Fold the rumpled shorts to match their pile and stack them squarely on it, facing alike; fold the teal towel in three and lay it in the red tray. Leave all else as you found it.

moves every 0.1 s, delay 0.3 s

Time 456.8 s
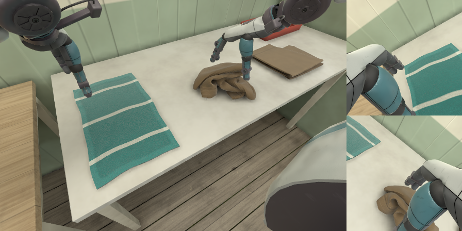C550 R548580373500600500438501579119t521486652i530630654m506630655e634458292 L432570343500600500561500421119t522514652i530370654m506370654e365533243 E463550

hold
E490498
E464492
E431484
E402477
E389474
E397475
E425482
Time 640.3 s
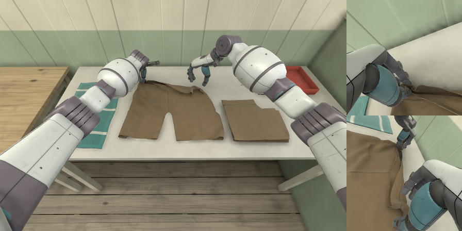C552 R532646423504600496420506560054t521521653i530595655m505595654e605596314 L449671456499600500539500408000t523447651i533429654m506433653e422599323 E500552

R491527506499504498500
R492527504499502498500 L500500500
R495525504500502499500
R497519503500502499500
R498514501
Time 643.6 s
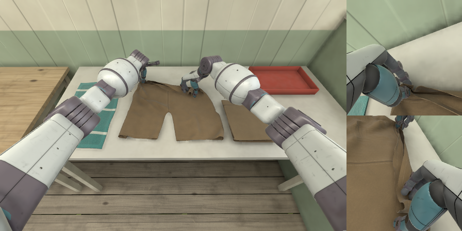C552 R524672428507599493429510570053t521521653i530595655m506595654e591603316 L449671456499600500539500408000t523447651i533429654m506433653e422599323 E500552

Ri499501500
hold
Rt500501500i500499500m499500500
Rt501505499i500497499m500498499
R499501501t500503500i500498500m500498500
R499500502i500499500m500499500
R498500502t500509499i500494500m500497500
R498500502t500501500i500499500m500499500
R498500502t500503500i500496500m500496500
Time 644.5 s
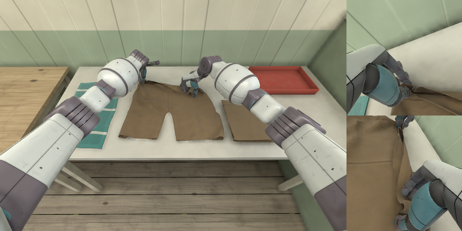C552 R523672428507599493429510570049t522524653i530593654m506593654e591603316 L449671456499600500539500408000t523447651i533429654m506433653e422599323 E500552

R499500502t500502500i500496500m500496500
R498500502m500496500
Rt500503500i500495500m500496500
R498500501t500503500i500496500m500496500
R498501501i500496500m500496500
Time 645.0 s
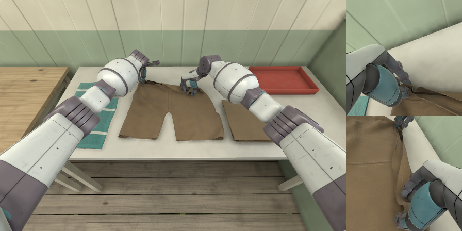C552 R523672429507599493429510570039t522529653i530588654m506589654e589603317 L449671456499600500539500408000t523447651i533429654m506433653e422599323 E500552

R498500502t500503500i500495500m500496500
R499500502t500503500i500495500m500496500
R499500502t500503500i500495500m500496500
R499501501t500504500i500495500m500496500
R498500501t499505500i500495500m500496500
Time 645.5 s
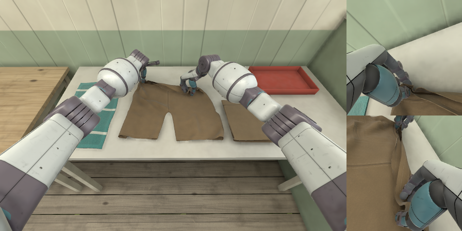C552 R522672430507599493429510570029t522533653i530581655m506583654e588603318 L449671456499600500539500408000t523447651i533429654m506433653e422599323 E500552

R499500501i500495500m500496500
R499500502t500504500i500494500m500496500
R499500502t500504500m500496500
R498500502t500504500i500494499m500496500
Rt500504500i500493499m500496500
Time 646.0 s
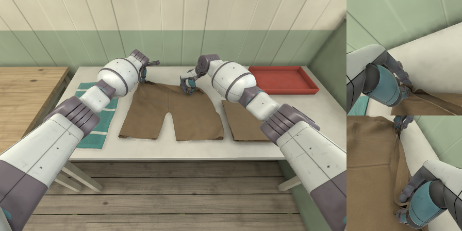C552 R521672431507599493429510570017t521538653i530575655m506576654e587602318 L449671456499600500539500408000t523447651i533429654m506433653e422599323 E500552

R498501501t500504500i500494500m500496500
Rt500504500i500495500m500495500
Rt500505500i500495500m500495500
Rt500505500i500494499m500495500
R500500500t500506500m500495500
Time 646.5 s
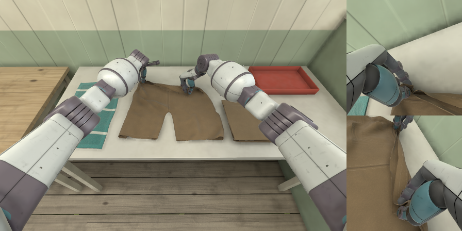C552 R520672432507599493429510570004t522544653i530567655m506570654e586602319 L449671456499600500539500408000t523447651i533429654m506433653e422599323 E500552

Rt500503499m500495500
Rt500506498m500496499
Rt502520494i499486495m500494497
Rt503534487i499478490m501490494
Rt505541482i498472487m501488493
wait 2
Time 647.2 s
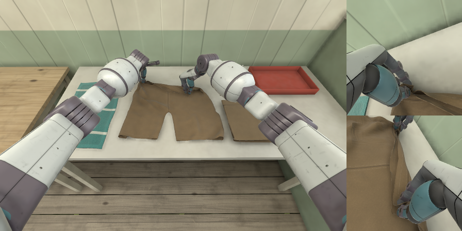C552 R520672432507599493429510570000t522545654i530564655m506564655e586602319 L449671456499600500539500408000t523447651i533429654m506433653e422599323 E500552

hold
hold
R501501499
hold
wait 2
R500497500500501500500
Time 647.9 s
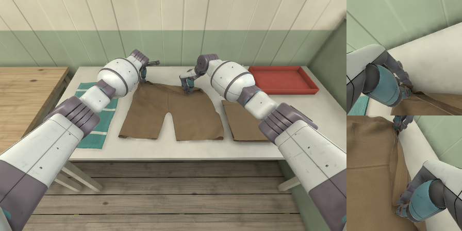C552 R520672432507599493429510570000t522546654i531564655m506562653e586602319 L449671456499600500539500408000t523447651i533429654m506433653e422599323 E500552

R501494500500503500500
R502489501501504501500
R503486502502506501500
R504484503502507501500
R504484503502508502500
R504486505502509502500
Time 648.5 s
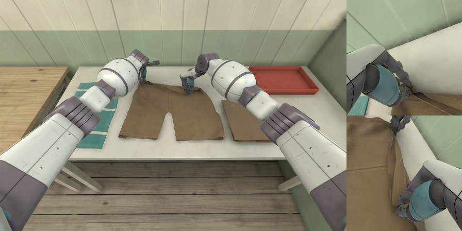C552 R521670432507600493432510572000t522546654i531564655m506562653e587602318 L449671456499600500539500408000t523447651i533429654m506433653e422599323 E500552

R505489506501511502500
R507490508501513501500
R509490510502514500500
R510491512503515500500
R511492514502516500500
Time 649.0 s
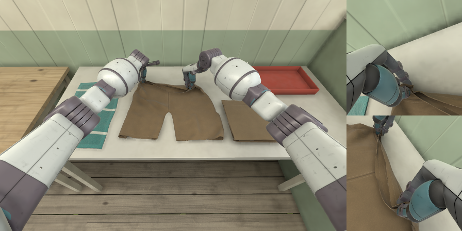C552 R522662434503600495444505582000t522546654i531564655m506561653e591602317 L449671456500600500539500408000t523447651i533429654m506433653e422599323 E500552

R510494515502516501500
R509495515502516500500
R509499514502516499500i497473487e494497504
R508501514501515499500
R507504513501515499500
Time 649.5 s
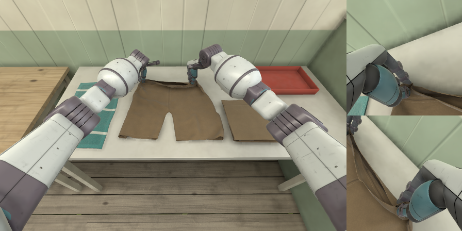C552 R527658441500600498468502595000t522546654i531564655m506561653e591601317 L450671456500600500538500408000t523447651i533429654m506433653e422599323 E500552

R507507513501516499500
R507510513501516499500
R506510513500516499500
R505511512500515499500
R504511511500515499500
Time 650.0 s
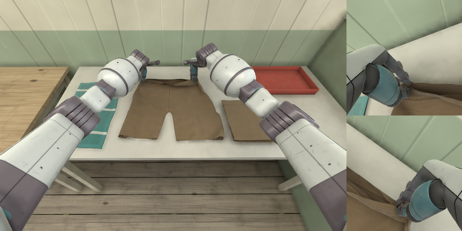C552 R530659448499600500495500600000t523547654i531564655m506561653e585601320 L450671456500600500538500408000t523447651i533429654m506433653e422599323 E500552

R505513510500514498500
R505513510500513498500
R504514510500511498500
R503512508501510499500
R502509506501507499500
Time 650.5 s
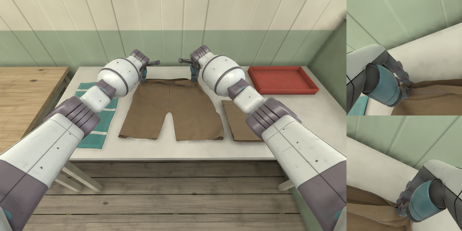C552 R531665454499600499521501598000t523547654i531564655m506561653e574600323 L450671456500600500538500408000t523447651i533429654m506433653e422599323 E500552

R503507504500505499500
R503504502500503499500
hold
hold
hold
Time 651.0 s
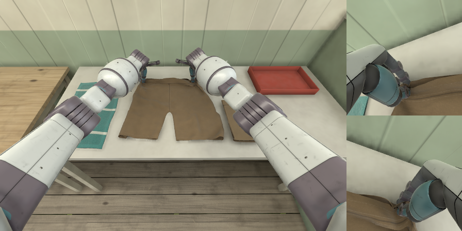C552 R532670457499600500536501593000t522547654i531564655m506561653e565598326 L450671456500600500538500408000t523447651i533429654m506433653e422599323 E500552

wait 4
R503502502501500498500t504536484i497475489m501493496 L496501502501500501500t502474488i496521491m500507497
R503503504t502525491i498484493m500497498 L494502503502500501500t501486494i496513495m500503499
R503504506502500498500t500507497i499500498m500505500 L493503504502500501500t499504500i497501499m500495501
R504502506503500498500t499497499i499510501m500512501 L493502505502500501500t499515502i498493500m500489501
R504502506503500497500t500493499i498512499m500515501 L495501506503500502500t499521502i499488500m500485501
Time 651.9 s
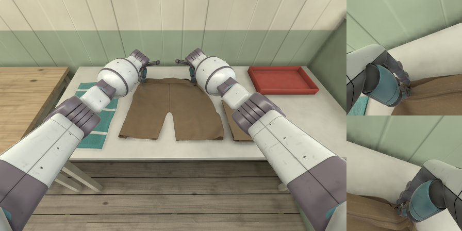C552 R532671458500600501537499593000t522547654i531564655m506561653e564598326 L450671456500600501538501408000t523447651i533429654m506433653e422599323 E500552

R503501506503499498500t500487499i498518498m500518500 L498500506503500502500t499521501i499486500m500487500
R501500505503499498500t500486500i499514499m500513500 L499500505503500502500t499515500i500493500m500494500
R503500505504499498500t500492500i500508500m500506500 L498500505503501501500t500503500
R502500505i501501501 L498500506503501501500t500497500
R503500506502499499500 L496500506503501501500
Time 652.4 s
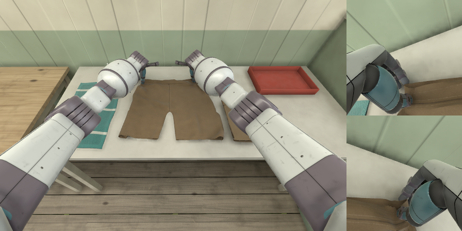C552 R533672461503600505537494593016t521540653i529576654m506578654e561597327 L447672459497600505538506408028t521466653i530419654m506418654e423599323 E500552

R502499507502498500500 L498499506502502501500t500497500
R503500506502498499500 L497501506502502500500
R503500505502498499500 L498501506502502500500
R503500505502498499500 L496500506502502501500t500499500
R503500505502498500500 L497499506502502501500
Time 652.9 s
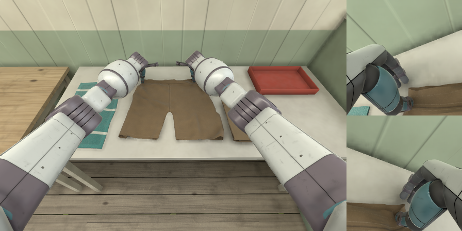C552 R535672464505599510535489593031t521532653i530583655m506584654e561596327 L446671462496599510536511407032t521468653i530416654m506416654e424598323 E500552

R503500506502498500500 L497500506502502501500
R504500505 L497501506
R503501505502499499500 L497501505502502500500t500498500
L498501503
L499501501
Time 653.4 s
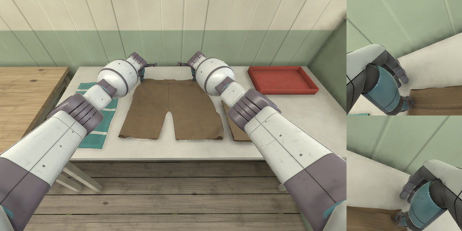C552 R537672467505599513531486594031t521532653i530583655m506584654e560595328 L445671465495599513533514406031t521468653i530416654m506417654e425597324 E500552

R500499500500499500500
R501500500
hold
hold
hold
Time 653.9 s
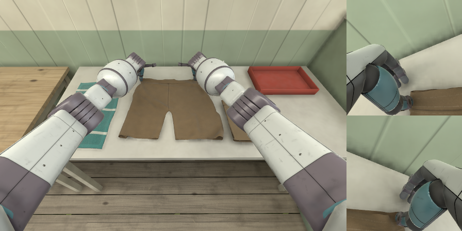C552 R537672469506599515530484594031t521532653i530583655m506584654e560595328 L444671467495599515531516406030t522467653i530416654m506417654e426597325 E500552

R501493499500498500500 L498494499500502500500t499501499
R502487497500496501500 L497487498500505500500
R505478495500492501500e535503494 L494478496500508501500t499501500
R506472492500489501500t500499500i500502500m500502500 L494473494500510500500t500503500i500498500m500497500
R508471489500488501500t500495500i500505500m500505500 L493474493499513500500t500506500i500494500m500494500
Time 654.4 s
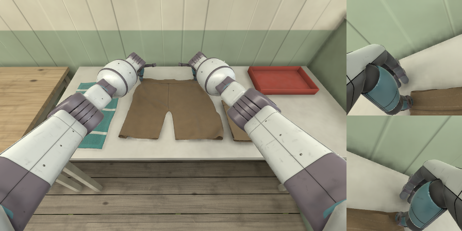C552 R537671468506599515529484595031t521532653i530583655m506584654e561595328 L444671467495599515530516406030t522466653i530416654m506417654e425597324 E500552

R506475486499486501500t500492500i500509500m500508500 L493478492499515500500t501509500i500491500m500491500
R506480483498485500500t500489500i500510500m500510500 L494484490498516500500t501511500i500489500m500490500e471493493
R507482482498486500500t500489500i500511500m500511500 L494487490498516500500t500511500i500490500m500490500
R507482480498486500500 L495487490498516500500
R507483478498486500500 L495488489498516500500
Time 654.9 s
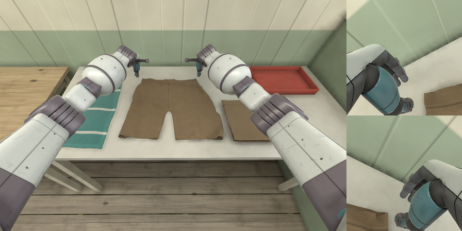C552 R540658464502599516511484598040t521528653i530588655m506588654e580597324 L441659464497599515511516402041t521473653i530411654m506411654e410597321 E500552

R507483475498485500500 L495489488498516500500
R506484474497486500500 L495489488498516500500
R507485472497486499500 L494490487498516501500
R506486471497486499500e532492486 L495491486498516501500
R507487469498485500500e532491485 L495492486497516500500
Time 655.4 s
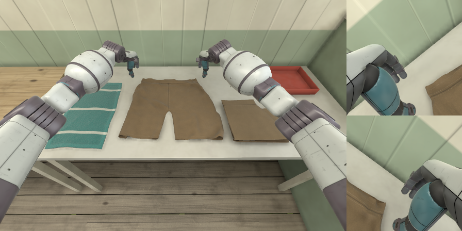C552 R543649453500599514485487598061t521517653i530599655m506599654e598597317 L438653458499599513483513402062t521483653i530401654m506401654e398593317 E500552

R506486467498486500500e530492484 L496492485497516500500
R506487465497486500500e529494483 L496491485498516500500
R506489463497486500500e528494483 L497494483498516501500
R506491461497486500500 L496495483497516501500
R506489460497486500500 L496492484498516501500
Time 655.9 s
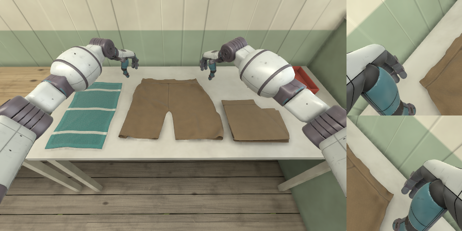C552 R547642437499599511461490592062t521517653i530599655m506599654e615594309 L436648451501599510456509411062t521483653i530401654m506401654e391591314 E500552

R506491457497485500500 L497495482497516500500
R506493455497485499500 L497497481497516500500
R505493454497486499500 L497496481497516501500
R505493453497486500500 L498496481498516501500
R505495450497486500500e527489475 L499497479498516501500
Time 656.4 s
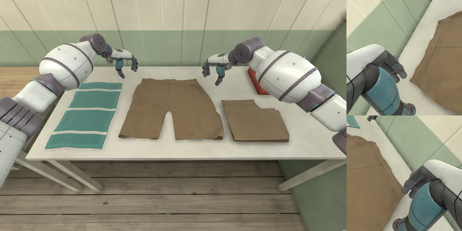C552 R550637417498600507440493579062t521517653i530599655m506599654e629591298 L434645442501600507432506427062t521483653i530401654m506401654e386590312 E500552

R505496447497486500500e527487473 L499497478497516501500e493496498
R505496445497486499500 L499498478497516501500e494495499
R505496445497486499500 L498497479497515501500e496496498
R504499448497487500500 L499500479497514501500e497499498
R504499454498489500500 L500500482498512500500e497499498
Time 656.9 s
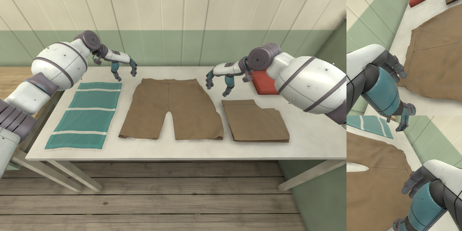C552 R552633391499600504422497562062t521517653i530599655m506599654e643586285 L433643431501600504414502449062t521483653i530401654m506401654e382589310 E500552

R503500464498492500500 L500500486498510500500
R502500475498494500500 L500500490498507500500
R501501487 L500501495
R501501496
hold
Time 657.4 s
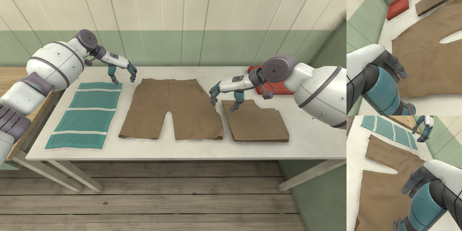C552 R555632366500600502411499545062t521517653i530599655m506599654e654581272 L433642421500600501404500470062t521483653i530401654m506401654e380588309 E500552

hold
B501500500
B509500500
B524500500
B540500500
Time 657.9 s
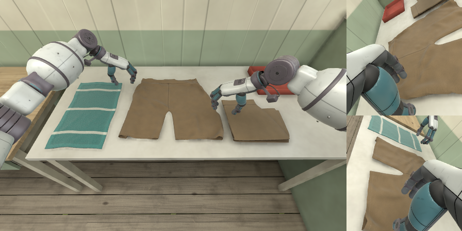C552 R555632363500600500409500542062t521517653i530599655m506599654e655580270 L433642420500600500404500473062t521483653i530401654m506401654e380588309 E500552

B551500500
B555500500
L500502503 B550500499
B537500499
R500496494 B520500500
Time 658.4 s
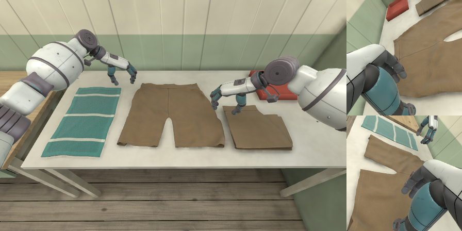C552 R555632363500600501409499542062t521517653i530599655m506599654e655580271 L433642420500600500404500473062t521483653i530401654m506401654e380588310 E500552

hold
hold
hold
hold
hold
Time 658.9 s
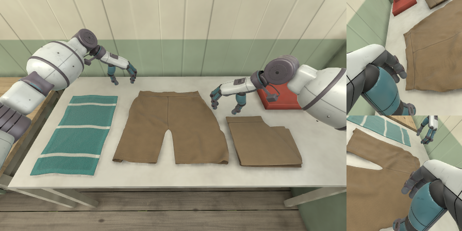C552 R555633362500600500409500542062t521517653i530599655m506599654e655580269 L433643419500600499404500473062t521483653i530401654m506401654e380588308 E500552

hold
hold
hold
hold
hold
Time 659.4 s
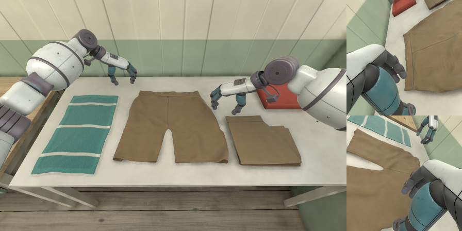C552 R555632362500600500409500542062t521517653i530599655m506599654e655580270 L433643419500600500404500473062t521483653i530401654m506401654e380588308 E500552

E500501
L500500501 E500511
E500523
E500527
hold
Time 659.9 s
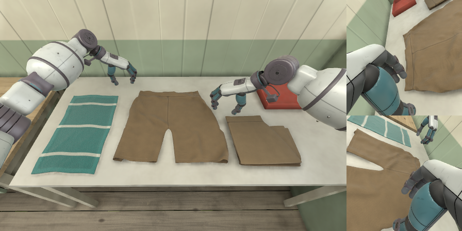C552 R555632363500600500409500542062t521517653i530599655m506599654e655580270 L433642420500600500404500473062t521483653i530401654m506401654e380588309 E500552

hold
hold
hold
hold
hold
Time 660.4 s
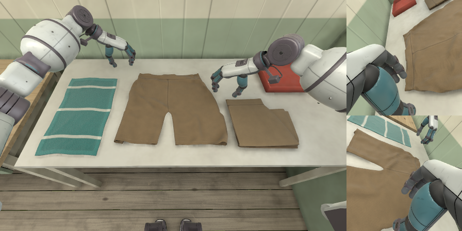C558 R555630364500600500409500542062t521517653i530599655m506599654e655578272 L433640421500600500404500473062t521483653i530401654m506401654e380586310 E500558

hold
R494500497500499500500i500499500m500499500 Lt500499500i500501500m500501500
R486500494500498500500 L500501500
R476500490500497500500 L501502501500501500500
R469501487500496500500t500501500 L501503501500502500500
R462502485500495500500 L502503502500502500500
R458502483500495500500 L503503502500502500500
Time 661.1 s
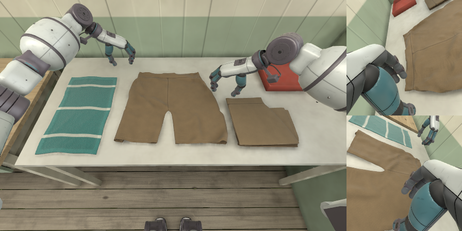C558 R552630363500600500409500541061t521517653i530598655m506599654e654579273 L433640421500600500404500473061t521483653i530402654m506401654e380586310 E500558

R455503482500495500500 L504504503500502499500
R455504483500494500500 L503504503500502499500
R455505484500494500500 L503505502500502500500
R456505485500494500500e478514521 L503505502501502500500
R456506485500494500500 L504506503501502500500
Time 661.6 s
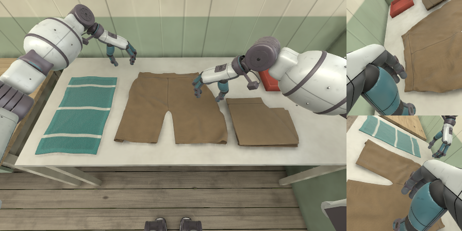C558 R533631355500600500406500534060t521518653i530598655m506598654e647585280 L434642422500600500403500476060t521482653i530402654m506402654e383586312 E500558

R456506486500495500500 L504506503500502500500
R456506487500495500500 L505506503500502500500
R457507488500494501500 L504507503500502500500
R456507489500494501500 L505506503500502500500
R456508489500494500500 L505506503500502500500
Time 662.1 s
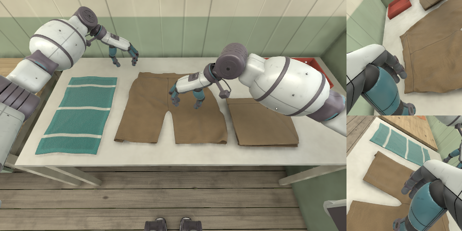C558 R510634347500600500403500524060t521518653i530598655m506598654e634594291 L436645424501600500402501480060t521482653i530402654m506402654e386587314 E500558

R457508490500494500500 L505507503500502500500
R457509492500495500500 L505507503500502500500
R456509493500495500500 L506507503500502499500
R455509493500495500500 L506507503501502499500
R454510494500496500500 L506508504501503500500
